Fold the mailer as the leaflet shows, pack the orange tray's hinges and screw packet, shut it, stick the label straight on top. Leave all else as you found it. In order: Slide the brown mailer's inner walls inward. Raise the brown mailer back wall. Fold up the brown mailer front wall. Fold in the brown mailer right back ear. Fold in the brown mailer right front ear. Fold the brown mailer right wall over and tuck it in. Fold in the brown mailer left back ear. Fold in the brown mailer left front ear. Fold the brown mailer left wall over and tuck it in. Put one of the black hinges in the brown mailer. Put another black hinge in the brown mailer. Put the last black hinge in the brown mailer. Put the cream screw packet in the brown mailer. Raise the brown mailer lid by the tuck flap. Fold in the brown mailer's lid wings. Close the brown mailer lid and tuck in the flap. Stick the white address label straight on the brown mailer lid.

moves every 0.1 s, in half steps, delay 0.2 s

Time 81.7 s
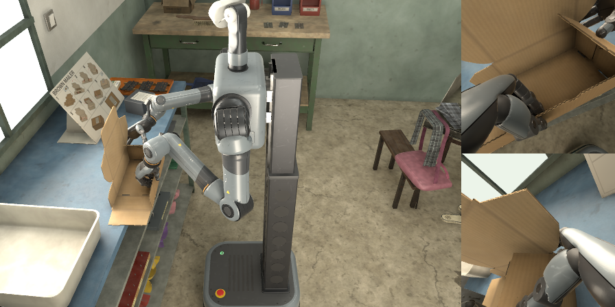C537 R389759610506528404405530503096t519492622i529606623m506607625r482606621e496728679 L417769569530591527595470495000t516463623i524450624m506448624r487448621e498745507

R498518489523524506500
R499512498516530506500
R499508503512534507500t497503501
R498506508510536508500i500499501
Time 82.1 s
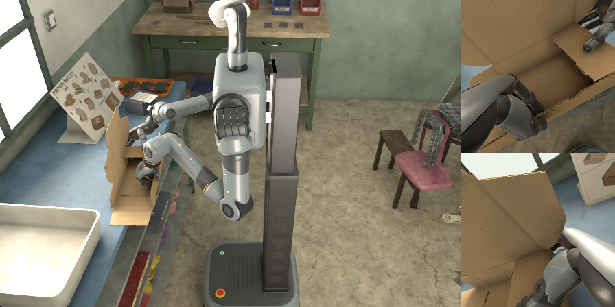C537 R388764608490546412406524523096t519490622i529605623m506607625r482607621e502732674 L417769569530591527595470495000t516463623i524450624m506448624r487448621e498745507

R501508509509536506500i500497501
R503508508511534502500t496505501i499495502 Lt507469486i499517492
R503510505514532493500i500497501e524518407
R505510504518530483500t497503500i500502500e505510443
